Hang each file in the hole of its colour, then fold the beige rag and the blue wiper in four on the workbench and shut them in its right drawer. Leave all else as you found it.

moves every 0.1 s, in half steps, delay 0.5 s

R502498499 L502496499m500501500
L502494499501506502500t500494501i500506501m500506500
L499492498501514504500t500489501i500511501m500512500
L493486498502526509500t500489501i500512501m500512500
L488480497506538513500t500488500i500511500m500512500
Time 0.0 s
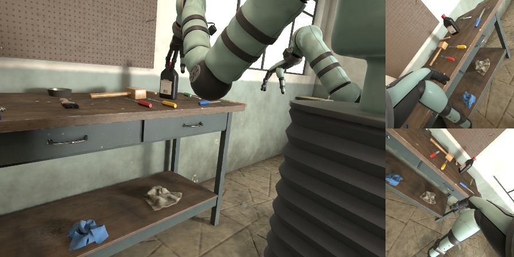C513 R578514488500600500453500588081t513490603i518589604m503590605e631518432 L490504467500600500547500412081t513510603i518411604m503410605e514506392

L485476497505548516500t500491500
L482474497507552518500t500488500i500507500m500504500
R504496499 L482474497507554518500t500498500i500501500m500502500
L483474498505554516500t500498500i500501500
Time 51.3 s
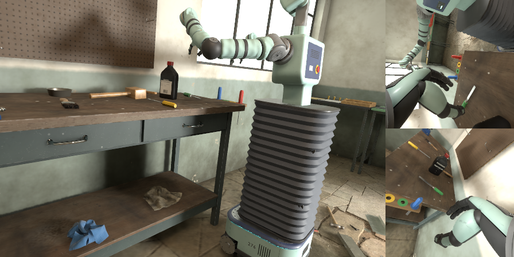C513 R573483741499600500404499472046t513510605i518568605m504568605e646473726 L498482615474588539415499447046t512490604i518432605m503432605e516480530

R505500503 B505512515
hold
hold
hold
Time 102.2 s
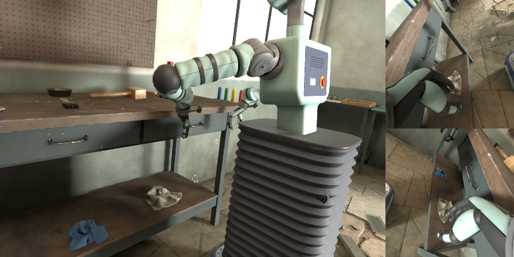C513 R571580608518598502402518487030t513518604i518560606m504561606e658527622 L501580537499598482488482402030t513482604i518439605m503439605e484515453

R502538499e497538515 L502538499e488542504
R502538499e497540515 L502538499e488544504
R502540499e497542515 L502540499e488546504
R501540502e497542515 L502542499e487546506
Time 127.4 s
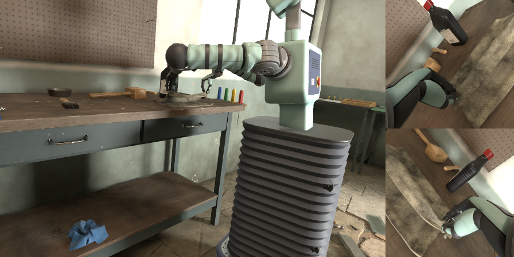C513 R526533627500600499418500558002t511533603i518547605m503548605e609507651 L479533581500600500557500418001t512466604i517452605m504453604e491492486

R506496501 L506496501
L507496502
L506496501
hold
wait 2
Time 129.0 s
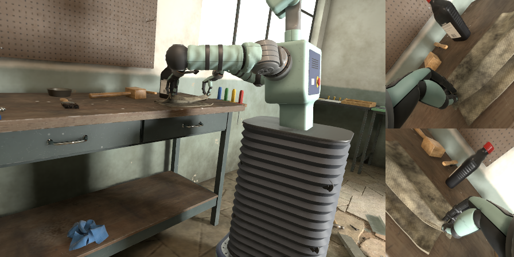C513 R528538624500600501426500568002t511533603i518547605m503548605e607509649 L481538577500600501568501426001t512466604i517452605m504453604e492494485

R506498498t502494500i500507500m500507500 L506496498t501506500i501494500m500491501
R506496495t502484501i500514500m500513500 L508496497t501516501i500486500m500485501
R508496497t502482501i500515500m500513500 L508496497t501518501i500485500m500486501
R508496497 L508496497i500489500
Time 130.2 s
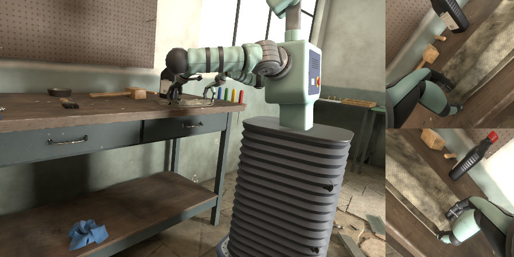C513 R531544620500600500429500571035t513516604i518563605m503563605e607512649 L485544573499600500570501429035t513484604i518437605m504437605e492496482

R496436495500490500500t500486500i500514500m500514500 L512438503500510500500t500514500i500486500m500486500
R478452497500474500500t500487500i500513500m500513500 L518452516502528499500t500513500i500487500m500487500
R456474499500456503500 L522472531502544499500
R444486501500446503500 L524486537500554500500
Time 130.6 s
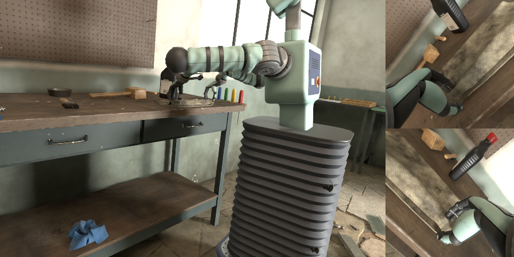C513 R532540619500600500429500571035t513516604i518563605m503563605e607508650 L486540572499600500570501429034t513484604i518437605m504437605e492493481

R440490502500442503500 L527490540500558500500
R439492500500440503500 L527490540503558500500
R439492500500440503500 L528490542503560500500
R439490500501440504500 L527490540503560500500
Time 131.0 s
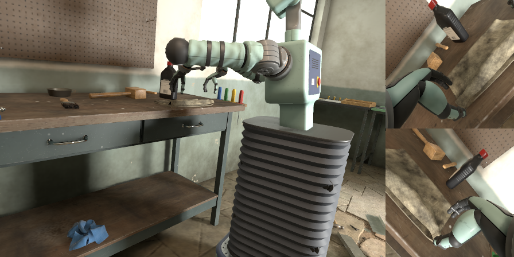C513 R528530618500600500419500559062t513503604i518577605m503577605e605506649 L489530574500600501559501419061t513497604i518424605m504423605e491488481

R439490500499442506500 L525490541503558500500
R439492500498442504500 L527490540503560500500
R437492501500440503500 L527490540503560500500
R437490501501440504500 L527492540503560500500
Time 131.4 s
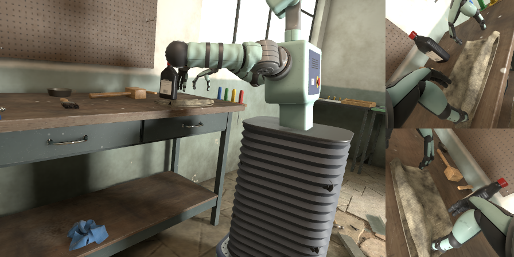C513 R514528618499600500402500519066t513500604i518579605m503579605e600509646 L494528583500600501519501402066t513500604i518422605m504421605e491491487

R442490500501444504500 L526492538501556502500
R453492499500454503500 L523492533501546502500
R470494498500466503500 L517492522503534500500
R488496497501482502500 L510494510501518502500
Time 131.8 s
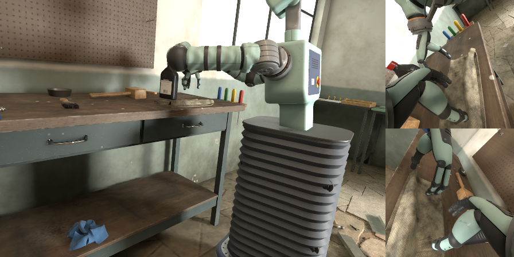C513 R500527618498600499403498474066t513500604i518579605m503579605e589507639 L499526592501600503474503404066t513500604i518422605m504421605e493495499

L507496502
R506496498501500502500
hold
hold
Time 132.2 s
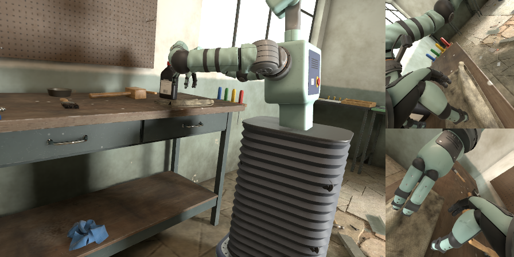C513 R487525619497600497420496440066t513500604i518579605m503579605e576500629 L503525600503600503439504421066t513500604i518422605m504421605e496496512

hold
R507496499
hold
L502498499
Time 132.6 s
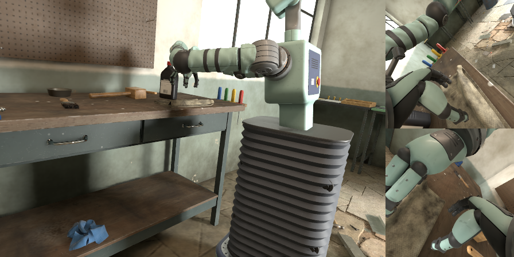C513 R486525618497600498423496436066t513500604i518579605m503579605e575499627 L504525601502600504435504424066t513500604i518422605m504421605e496495513

hold
hold
L504496499
R505506496 L503506498
R504522492 L501522494
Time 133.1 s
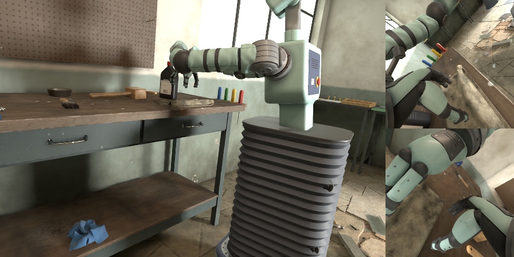C513 R486525619497600498423496436066t513500604i518579605m503579605e575499628 L504525601502600504435504424066t513500604i518422605m504421605e496495512

R503544490 L501544492
R500564490 L500562490499500498500
R500568490 L498566491
R502558493 L501558494
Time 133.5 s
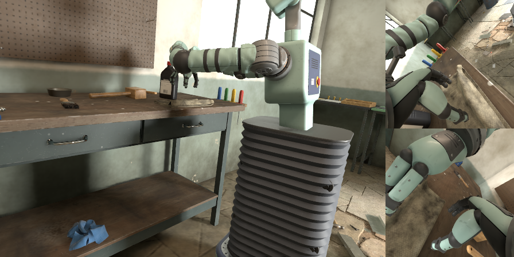C513 R486525619497600498423496436066t513500604i518579605m503579605e575499628 L504525601502600504435504424066t513500604i518422605m504421605e496495512

R505542496 L503544498
R508526497 L503528498
R507512499 L503512498
hold
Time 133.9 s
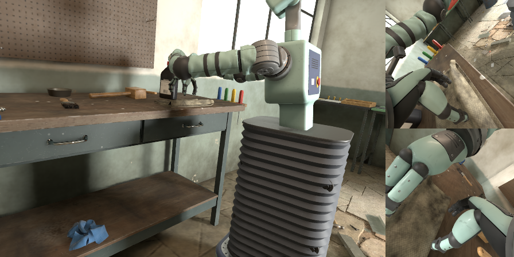C513 R485539616497600497423496436066t513500604i518579605m503579605e575506625 L503539599503600503435504424066t513500604i518422605m504421605e497504510

L503498500
R507496499
hold
hold
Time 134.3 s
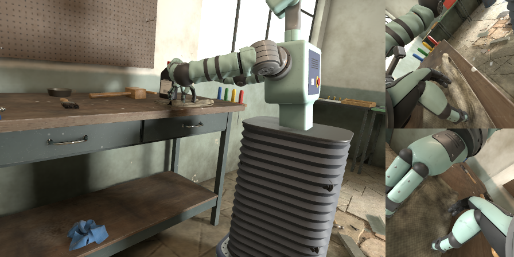C513 R485547616497600498423496436066t513500604i518579605m503579605e575509624 L502546598503600503435504424066t513500604i518422605m504421605e498508509

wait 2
R507498499 L504498499
R507500499 L504500499
R504500499 L503502500
R504500499 L503502500
R506500498 L503502500
Rt500504500i500496500m500497500 Lt500496500i500503500m500503500
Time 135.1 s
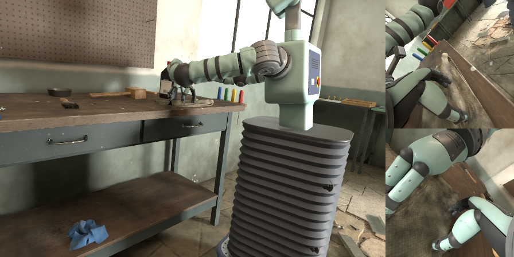C513 R485547616497600498423496436066t513500604i518579605m503579605e576509624 L502547598503600503435504424066t513500604i518422605m504421605e498508509

R507500499498500501500t500505500i500497500m500498500 L503500500t500495500m500501500
Rt500513500i500492500m500496500 L503500500t500487501i500508501m500504500
Rt501521499i500487500m500493500 L504500499t500480499i500513500m500507499
R504500499t501522499i500486500m500492500 L504502499t501479499i500513500m500508500
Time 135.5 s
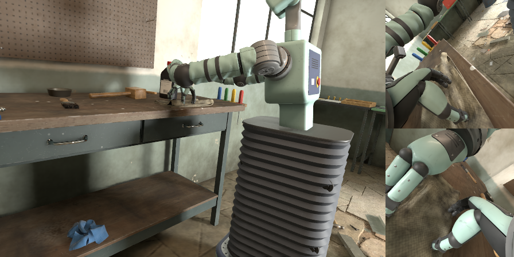C513 R485547616497600498423496436066t513500604i518579605m503579605e575509623 L502547598503600503435504424066t513500604i518422605m504422605e498508510

Rt501515499m500492500 L503502500t501485498i500510499m500507500
Rt500507499i500494499m500492500 Lt500491499i500508499m500508500
Rt499502500i500496500m500493500 Lt500497499m500507500
Rt499500500i500497500 L503502500t499500500
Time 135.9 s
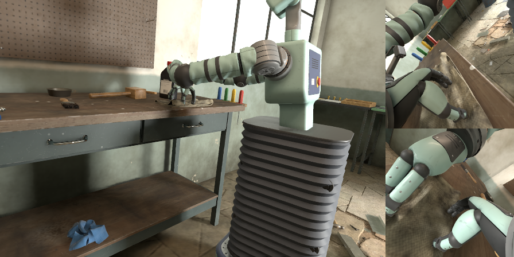C513 R485548616497600497423496436051t513509604i518571605m503575605e576510623 L502548598503600503435504424051t513491605i518429606m504425605e498509510

Rt499499500m500497500 Lm500504500
R504500499m500498500 Lt500502501
Rt499498501m500498500 Li500500501
R506500501 L503502500t500503501
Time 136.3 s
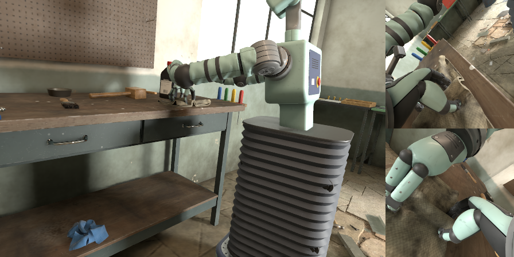C513 R485548616497600497423496436028t514522603i518561605m504565605e575510623 L502548598503600503436504424027t513477603i518439605m504435605e498509510

Rt499496501i500502500m500501500 Lt500505501i500497501m500499501
Rt499491500i500507500m500505500 Lt499510501i500493500m500495501
Rt499488500i500509500m500507500 Lt499513501i500490500m500493501
Rt499488500i500509500m500507500 Lt500513501i500491500m500493500
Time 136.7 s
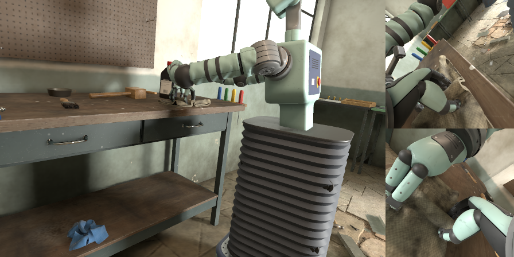C513 R485548616496600497423495436026t514522604i517559605m504562605e575510623 L503548599503600503435504424025t513478604i518441605m503438605e499509510

Rt499489500i500507500m500505500 Lt500512500i500493500m500494500
Rt499491500m500503500 Lt500510500i500495500m500495500
Rt500492500i500503500 Lt500509500i500496500
Rt500501501i500498501m500498501 Lt500500501i500502500m500502500
Rt500504501i500495501m500496501 L502502499t500497500i500504500m500505500
Rt500505500i500495500m500495500 Lt500496500i500505500
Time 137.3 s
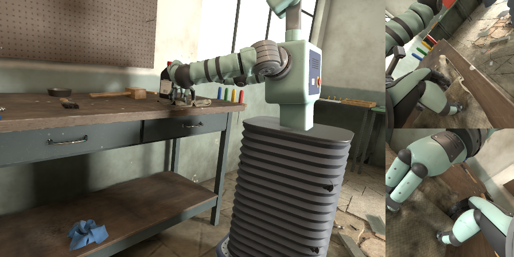C513 R485548616496600497423495436042t513513604i518568605m503569605e575510623 L503548599503600503435504424041t513486604i518432605m503432605e499509510

Rt500505500m500495500 Lt501500500i500501500m500502500
Rt501505499i500498499m500498499 Lt501492499i500504499m500502499
Rt501513499i500493499m500496499 Lt501484498i500509499m500504499
Rt501520497i500488498m500494498 Lt502479496i500512498m500506499
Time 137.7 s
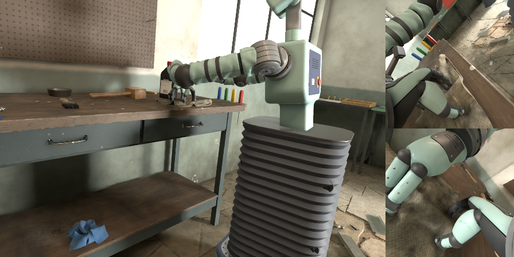C513 R485548616497600497423496436049t512509604i517570606m503570605e575510623 L503548599503600503435504424048t512490605i518430605m503430605e499509510

Rt501519497i500488498m500493499 Lt501482496i500511498m500507499
Rt501515496i500490498m500493499 Lt501487497i500509498m500507499
Rt500510497i500492498m500493499 Lt500492499i500508499m500506500
Rt500504499i500495500m500495500 L503500498m500505500
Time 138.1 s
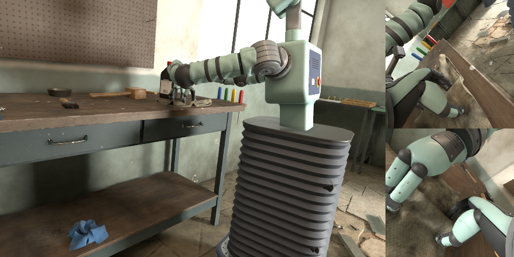C513 R485548616497600497423496436041t513512604i517565605m504565605e575510623 L503548598503600503435504424042t513488604i517434605m503433605e499509510

R506500498t499500501i500498501m500498501 Lt500498500i500504500
Rt499498501i500500501 L504502499t500500501i500503500
Rt499498502m500499501 Lt499502501i500502500m500501501
Rt499497502 L502502499t499504501i500501500
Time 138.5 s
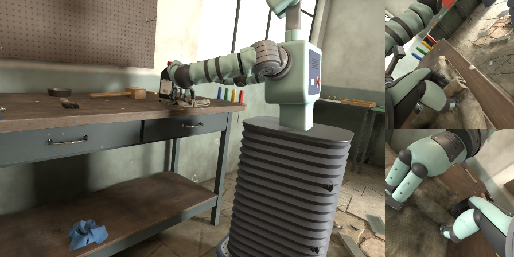C513 R485548616497600497423496436013t515531601i517554603m504558603e575510623 L503549599503600503435504424013t514469601i517445603m503441603e499509510

R506502501t499497502i500501501 Lt499504501
Lt500502501m501501500
Rt499496501 Lt500497500i500504500m501503500
Rt498498501i500499500m500498500 Lt501492498i500507498m500504499
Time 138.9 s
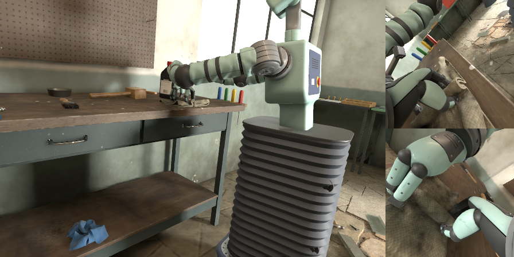C513 R485548616496600497423495436012t514530603i517553604m504554604e575510623 L503548599503600503436504424011t514469602i517447604m503444604e499509510

Rt499499500m500500501 Lt501488496i500509497m500506499
R506502501t499506498i500495498m500498499 Lt501487496i500510497
Rt500513495i500490497m500495498 Lt501488496m500505499
Rt500515495i500489497
Lt501488495i499510496m500505498
Ri499491497 Lt501487495
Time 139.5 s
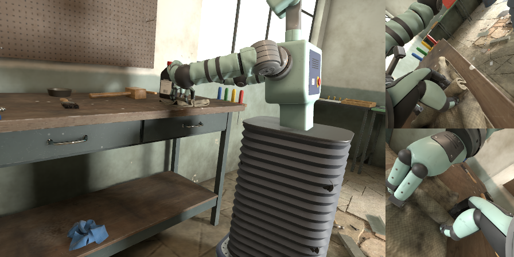C513 R485548616496600497423495436012t514529604i517553605m503554605e575510623 L503548598503600503435504424009t514469603i518448604m503446604e499509510

Rt500514495i499490497m500496499
Li500511497
Ri500489496
Rt500515494m500495499 L503502500
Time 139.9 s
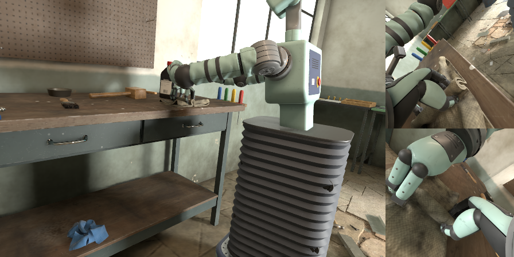C513 R485548616496600497423495436007t514532603i517551605m503552604e575510623 L503548598503600503435504424007t514468603i517449604m503448604e499509510

Lm501505499
L502502499
R506500498t500515494 L502500499i499511496
R504490499i499489496 L500492497t501486495m500505498
R503478498 L499478496
R502456496 L498456494m500505498
R502438493 L499438493
R498426488 L494428489i499512496
R493422485t500516494 L490422485
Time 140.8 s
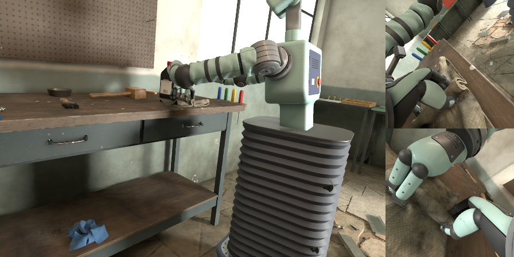C513 R485548616496600497423495436006t514532603i518550605m503550605e575510623 L502548598503600503436504424006t514468603i518449605m504449604e498509510

R487418480m501496498 L483418478
R483416475 L479418476m500506498
R487424477i499488496m501495498 L484426480t501485494
R496442488m500495498 L493440488500500503500
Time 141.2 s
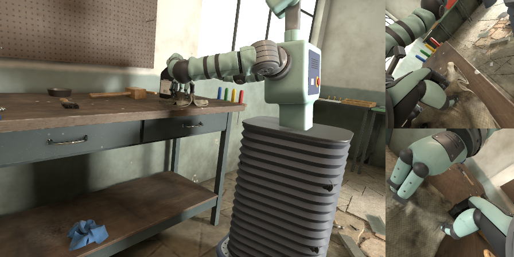C513 R483536614496600497423495436006t514532603i518550605m503550605e574504624 L501536597503600503435504424006t514468603i518449605m504449604e496502509

R515474506498500504500 L511472507497500505500
R533506525495500507500 L530506528494500505500
R546532542493500508500 L544532542494500505500
R554544549493500508500 L550544550492500506500
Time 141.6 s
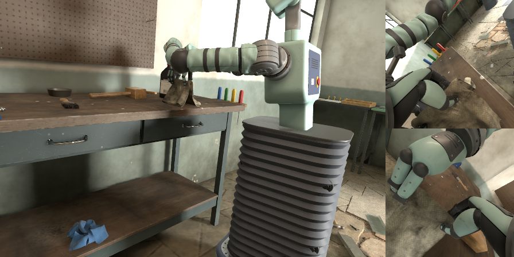C513 R479519610497600497423496436006t514532604i518551605m504550604e568491618 L496519592503600503435504424006t513468603i517449605m503450605e494493506

R557548549492500509500 L553546550491500507500
R557546549490500510500 L554544549490498510500i500512496
R557546549489500512500 L556546548489498512500
R557546549489500512500 L553546547489500512500
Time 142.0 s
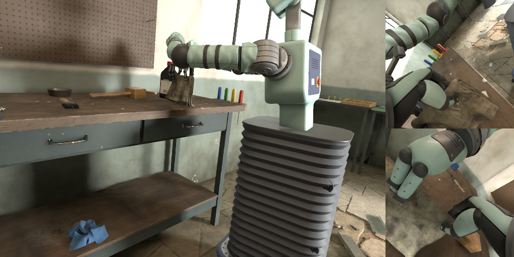C513 R483519614493600494424491436006t514532604i517551605m503550604e573497625 L501519597499600500435499424006t513468603i517450605m503450605e495491511

R554544549488500514500 L550542547487500513500t501484494
R549542545487500516500i500487495 L549540545486500514500i499512495
R545538541487500516500 L545536541486500514500
R541534536488500514500 L540532534487500513500m501505498
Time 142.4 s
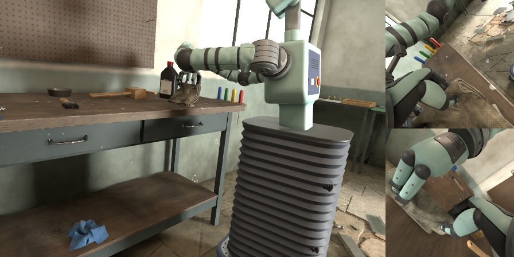C513 R494530625485598488425481437006t514532604i517551605m503550605e586512635 L511530608493599491436489424006t513468603i517450605m503450605e501493523

R531524526490500510500 L531522526490500510500
R521514517493500508500 L521514514492500506500
R511506507 L511504504m500505498
L506500501500500503500
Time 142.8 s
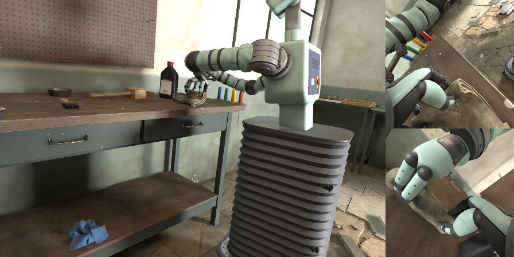C513 R504540635474594479428466440006t514533603i518551605m503550605e599523638 L521540618484597480438474426006t513469604i517450605m503451604e511494538

hold
L503496498
hold
R504498499
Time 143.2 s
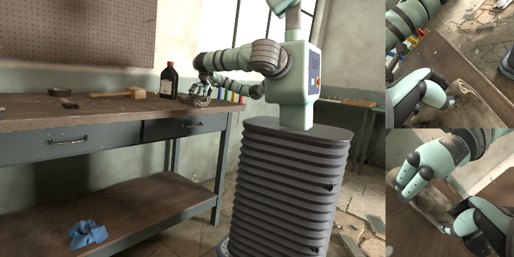C513 R508544639468591474430459442006t514533603i518551605m503550605e603528638 L525544622479594474439467428006t513469604i517451605m504451604e518494545

hold
R506496501t500510496i499492497m500498499 L504498499t501489495i500507497m500501499
Rt499495500i499504499m500507500 L506496501t500504500i501495500m500492501
R507496502498498501500t498482501i500514500m500515500 L507496502t499516501i501485501m500484501
R508496504t498479501i500515500m500515500 L507496502t499519501i501483501m500484501
R508496504t499482500i500513500m500511500 L507494502t500518500i500486500m500488500
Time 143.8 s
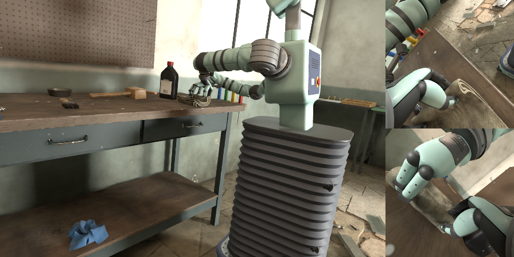C513 R508544639468591474430459442006t514533603i518551605m503550605e603528638 L525544622478594474440466428006t513469604i517451605m504451604e518494545

R508496504t500492500i500506500m500504500 L507494502502500499500t500509500i500494500m500495500
R508494504i500501500 L510494503t500503500i500499500m500499500
R508494504 L510494503t500499500i500501500
R508496504 L508494504t500499500
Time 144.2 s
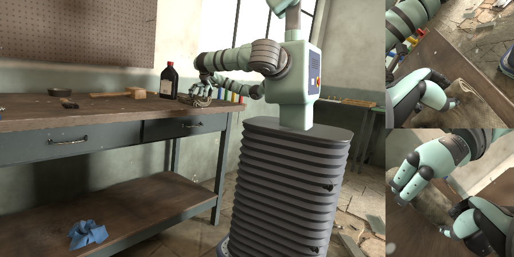C513 R509544640468591473431458441030t513520604i518562605m503563605e604527638 L526544622478594474440466428030t513480605i518439606m503438605e519493545

R508496504 L508494504
R507492505499500498500 L508492501
R507486505500500497500 L508486501502500499500
R508468504505500493500 L507468502506500495500
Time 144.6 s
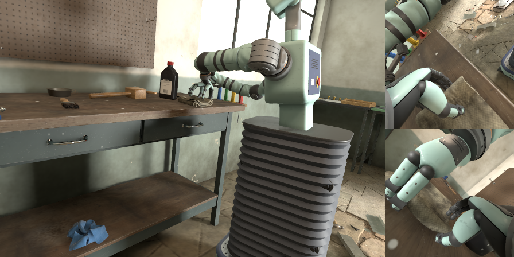C513 R510543641468591473431458441043t513511604i518567605m503567605e604527639 L527543623479594475439467428043t513489605i518433606m503433605e520493546

R508444504510500490500 L507446502511500491500
R502422499515500483500 L505424496516500485500e475476482
R495408491518500478500 L496410488522500480500e461476467
R492414486518500478500 L489416483523500481500
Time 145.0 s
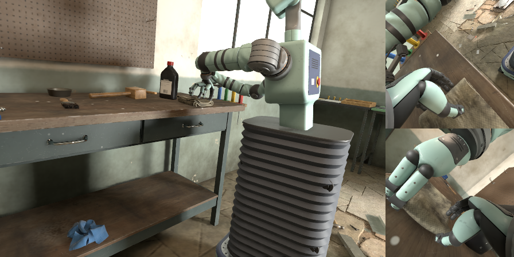C513 R511542642469591473430459441043t513512604i518567605m503567605e604526640 L528542624479595475439468428043t513488604i518433606m503433605e521493547

R488428484516500482500 L486430483520500484500
R494456489511500488500 L493458488511500488500
R500482497 L499484496
hold
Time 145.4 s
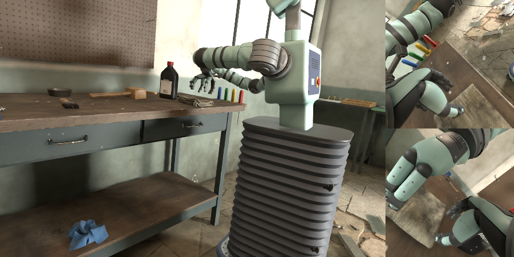C513 R511527642481597483426474438043t513512604i518567605m503567605e601514644 L528527625489599487437484425043t513488604i518433606m503433605e514488541

hold
hold
hold
hold
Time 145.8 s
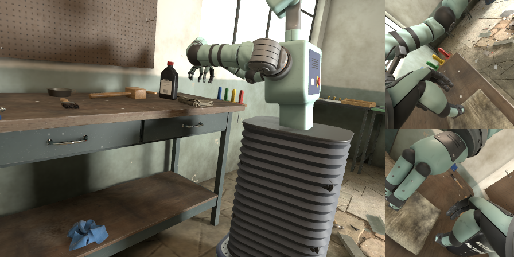C513 R509518640490599492424487436043t513512604i518567605m503567605e596504645 L526518622498600497436496424043t513488604i518433606m503433605e509487536

R503496498 L505496496
hold
hold
R515494496500504500500t500502500i500498500m500499500 L498496481500494500500t500498500i500502500m500502500
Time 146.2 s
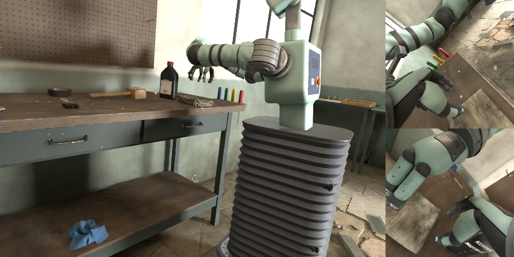C513 R509518640490599491424487436043t513512604i518567605m503567605e596504645 L526518622498600497436496424043t513488604i518433606m503433605e509486536

R528492490500510497500t500506500i500495500m500495500 L489492457500484500500t500495500i500505500m500505500
R546486484500516497500i500495500 L478488428501474502500i500505500m500505500
R562482479502522496500t500505500i500496500m500495500 L468484402503464500500t500495500i500504500m500504500
R573480476501526494500t500504500i500497500m500499500 L463482386502458499500t500496499i500503499
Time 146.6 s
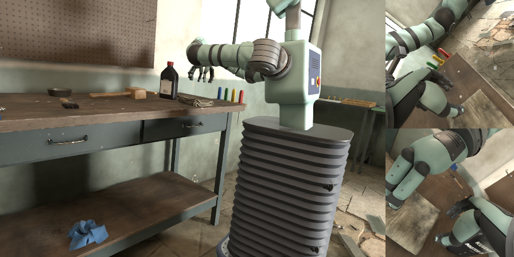C513 R509518640490599491424487436043t513512604i518567605m503567605e595504645 L526517622498600497436496424043t513488604i518433606m503433605e509486536

R576480473501528494500t500501500i500499500m500499500 L460482379500456497500t500499500i500501500
R575482476502530493500t500504499i500496499m500499500 L458482380499454498500t500497499i500504499m500502499
R575482476502530493500t500499500i500501500 L458480380500454500500t501491499i500507499m500504499
R577482475501528494500t500499500i500501500 L458480380500456500500t500500501i500499500m500501500
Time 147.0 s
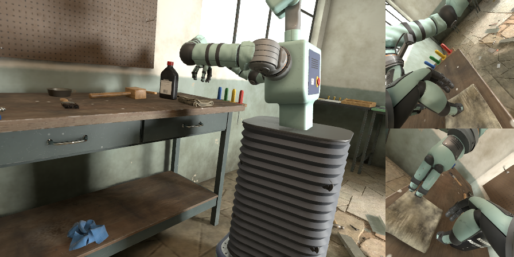C513 R517516637491599494417489446033t513517604i518562605m503562605e605506650 L521516608498600498451497413033t513484605i518438606m503438605e498486519

R577480475501528494500 L460482379499456498500t500502501i500497501m500499501
R574482477501528492500 L461482383499456498500
R566482481499524493500 L464482393500460500500
R552486485499518496500 L472486420500468500500
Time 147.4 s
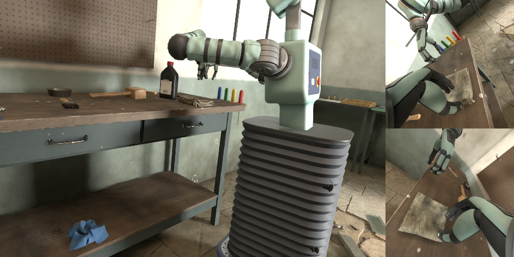C513 R533512631495600498406494466027t513520604i518559605m503561605e621503655 L511512581499600500484499401026t513480604i518442605m503440605e491481488

R534490491500512497500 L483488450499480498500
R517496499500506497500 L491492476497490500500
R507498502
hold
